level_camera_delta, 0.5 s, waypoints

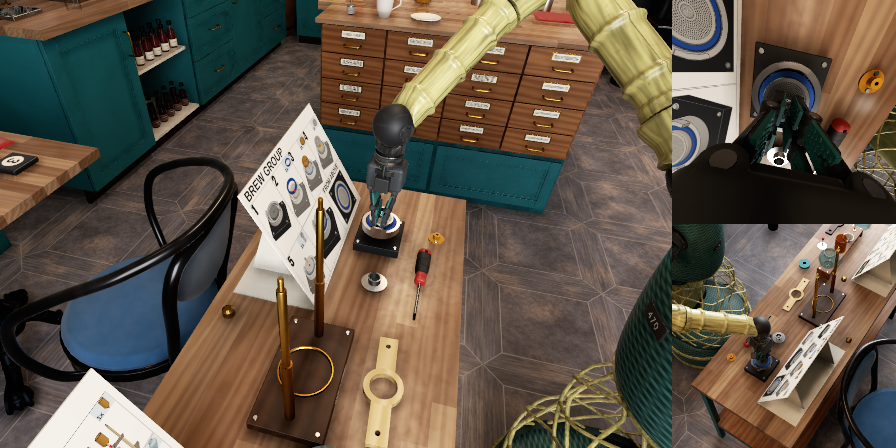R 128 632 822, -1 100 0, 94 1 -34, 9. Camera 718, 2 63 78, 100 -3 0

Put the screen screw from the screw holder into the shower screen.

R497504500500534500513
